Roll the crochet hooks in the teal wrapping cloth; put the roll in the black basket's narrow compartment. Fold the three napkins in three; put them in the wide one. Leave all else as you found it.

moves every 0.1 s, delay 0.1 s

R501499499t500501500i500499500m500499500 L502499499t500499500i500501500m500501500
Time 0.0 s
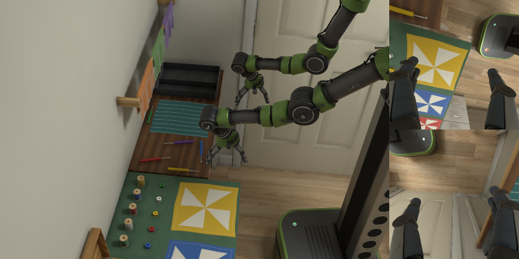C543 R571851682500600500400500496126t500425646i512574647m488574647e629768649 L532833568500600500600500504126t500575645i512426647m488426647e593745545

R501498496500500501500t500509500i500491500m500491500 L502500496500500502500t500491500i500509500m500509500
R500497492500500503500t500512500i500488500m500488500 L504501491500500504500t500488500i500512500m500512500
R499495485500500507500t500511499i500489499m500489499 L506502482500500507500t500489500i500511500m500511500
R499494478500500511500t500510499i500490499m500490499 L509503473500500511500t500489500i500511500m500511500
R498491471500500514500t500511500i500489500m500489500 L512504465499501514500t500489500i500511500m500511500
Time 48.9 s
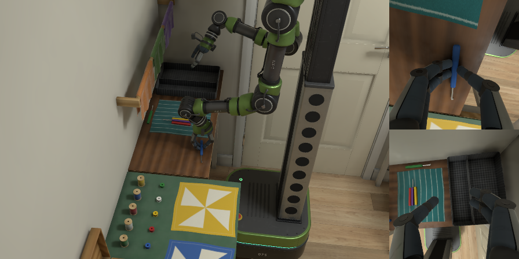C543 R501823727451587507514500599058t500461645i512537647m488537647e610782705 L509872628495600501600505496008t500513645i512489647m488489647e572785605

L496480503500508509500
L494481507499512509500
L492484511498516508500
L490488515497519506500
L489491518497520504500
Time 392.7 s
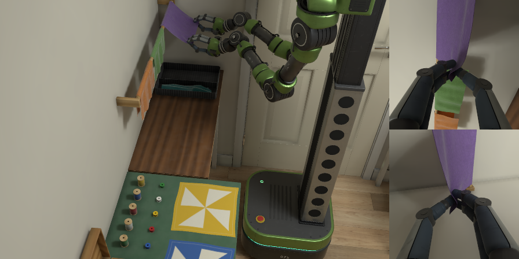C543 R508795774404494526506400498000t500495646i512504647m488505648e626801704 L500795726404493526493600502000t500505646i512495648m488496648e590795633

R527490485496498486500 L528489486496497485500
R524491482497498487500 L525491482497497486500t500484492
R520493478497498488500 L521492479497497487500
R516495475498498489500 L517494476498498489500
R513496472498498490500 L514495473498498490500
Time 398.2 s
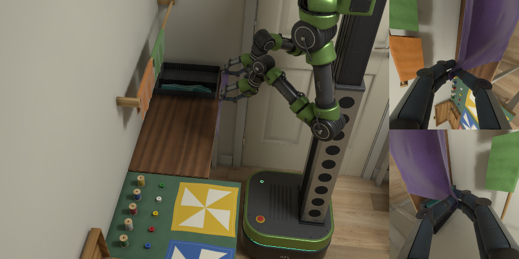C543 R539810687416553512448415507000t500496646i512504647m488505648e644797725 L532810638416553512553585493000t500504646i512495648m488495648e628795578

hold
hold
hold
hold
R501503500500500499500 L500503500
R500507500 L500507501499500499500
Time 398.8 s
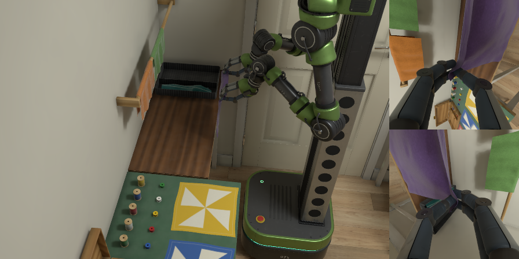C543 R539810687416553512448415507000t500496646i512504647m488505648e644797725 L532810638416553512553585493000t500504646i512495648m488495648e628795578

R500512500499500497500 L500512501499500497500
R499517500499500496500 L499517501499500496500
R499522501499500495500 L498521500499500496500
R498525501499500495500 L498525500499500495500
R497525501499500494500 L497526500500500495500
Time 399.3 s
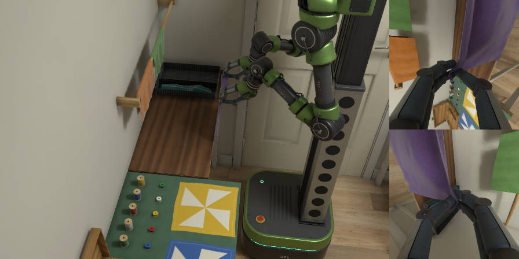C543 R538817687418557512444418508000t500496646i512504647m488505648e644797724 L532816639418557511556582492000t500504646i512495648m488495648e628796579

R495524501499500494500 L496525501500500494500
R493523501499500494500 L493524501499500494500
R490522501499500494500 L491522501499500494500
R488520502499500494500 L488520502499500494500
R485518502499500494500 L485518502499500494500
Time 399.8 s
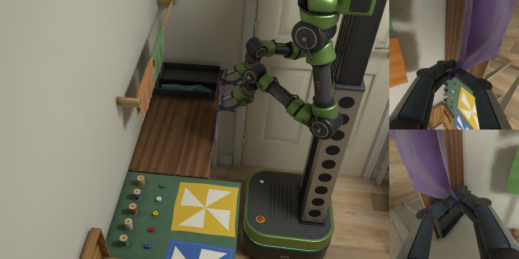C543 R536827687423563511437423509000t500496646i512504647m488505648e641798720 L529826639423563510563577491000t500504646i512495648m488495648e626797583

R483515503499500493500 L483516502499500494500
R480514503499500493500 L481514502499500494500
R478511503499500493500 L478513503499500493500
R476510503499500494500 L476511503499500493500
R475510503499500493500 L475510503499500493500
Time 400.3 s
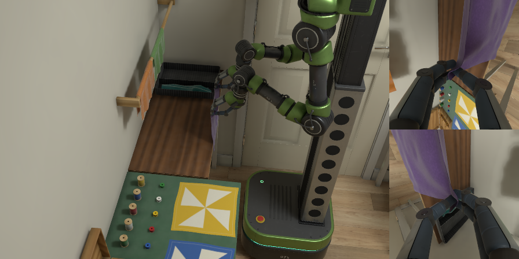C543 R528833689430571510430429510000t500496646i512504647m488505648e632801714 L521833640429570510569571490000t500504646i512495648m488495648e618800591

R475511504499500493500 L475510503499500493500
R475511504499500493500 L475511503499500493500
R476512503499500494500 L475512504499500493500
R476512503499500494500 L476512503499500493500
R477513503499500493500 L476512503499500494500
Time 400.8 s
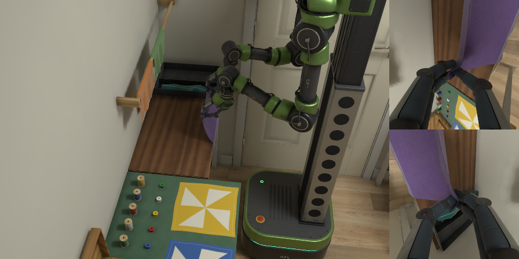C543 R517838690437577509424436511000t500496646i512504647m488505648e619802710 L511838642437577509576564489000t500504646i512495648m488495648e606802599

R477513503499500493500 L477513503499500494500
R477514503499500493500 L477514503499500493500
R478515503499500493500 L477515503499500493500
R478516503499500494500 L477516503499500493500
R479516503500500494500 L478517503499500494500
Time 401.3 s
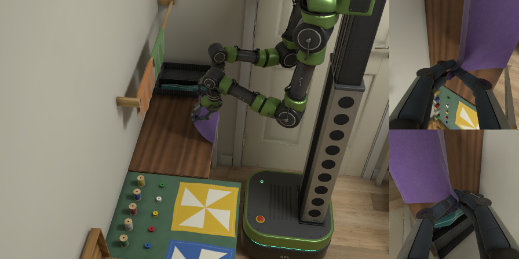C543 R508845691445583507418444512000t500496646i512504647m488505648e607801707 L501844643444583507582556488000t500504646i512495648m488495648e594801605

R479517503500500494500 L479517502499500494500
R479517503499500494500 L479517502500500494500
R479517503499500494500 L479517503500500494500
R480517503499500494500 L479517503500500494500
R480517503499500495500 L480517503499500495500
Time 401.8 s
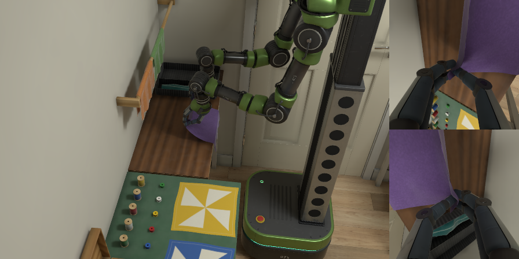C543 R499852693452588507413452512000t500496646i512505647m488505648e594798705 L492852644452587507587549488000t500504646i512495648m488495648e582799610

R482516502499500495500 L482517502499500495500
R484515502 L484515502499500496500
R488511502500500497500 L488512501
R492508502500500498500 L492508501500500498500
R496504501
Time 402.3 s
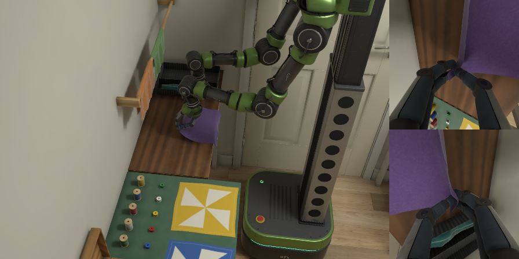C543 R492859694458590506411457513000t500496646i512505647m488505648e585795705 L485859645457590506589543487000t500504646i512495648m488495648e573796613

L499501500
hold
hold
hold
hold
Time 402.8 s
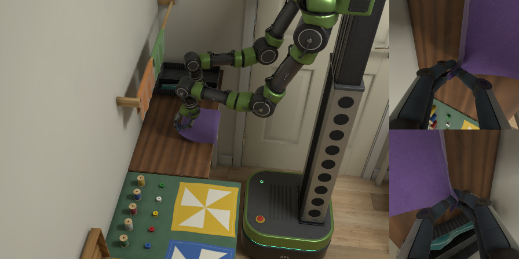C543 R491859694458591506410458513000t500496646i512505647m488505648e584794705 L484859645458591506590542487000t500504646i512495648m488495648e572795613

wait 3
R498501500 L498501500
R496502501 L496503501500499500500
R494503501 L494504501
R494503501 L494504502
R496502501
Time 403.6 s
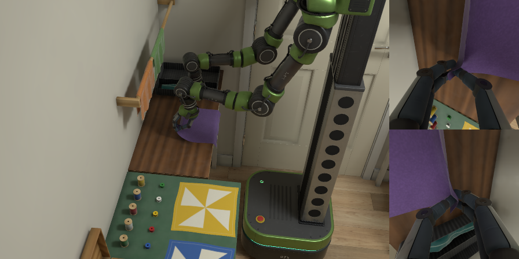C543 R489860694458591506410458513000t500496646i512505647m488505648e582794705 L482861646458591506590542488000t500504646i512495648m488495648e570794614

L499501500
hold
hold
hold
R501500500
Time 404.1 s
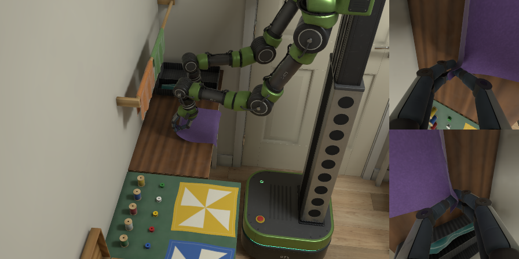C543 R488861694458591506410458513000t500496646i512505647m488505648e582793705 L482861646458591506590542488000t500504646i512495648m488495648e570794614

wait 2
R504499500 L504499500500500501500
R507498499500500501500 L507498500500500502500
R511497498501500503500 L511497499500500503500
R514496498501500504500 L514497498500500504500
R517496498501500505500 L517497497501501505500
